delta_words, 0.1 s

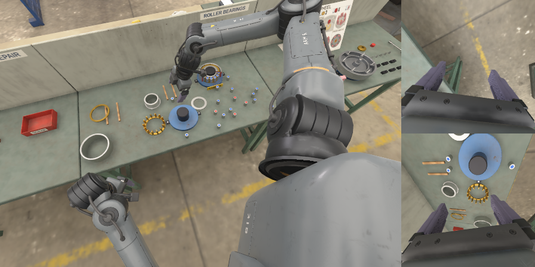R -114 625 528, -36 93 9, 40 24 -88, 94. L -279 653 58, 0 100 0, -29 0 -96, 94. Base. Head -73 64. Camera 880, 0 90 44, 100 0 0

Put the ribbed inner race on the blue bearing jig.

R left 24 down 14 away 14 tipaway 7 ccw 11 tipleft 1 L up 1
